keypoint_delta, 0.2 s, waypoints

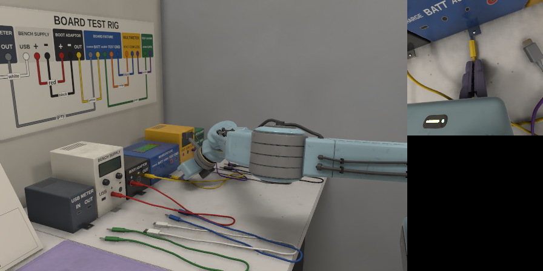R -57 377 1001, -60 71 37, 52 0 85, 2. Base. Camera 393, 0 24 97, 100 0 0

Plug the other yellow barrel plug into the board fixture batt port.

R500500500492500487508500513 B500500500
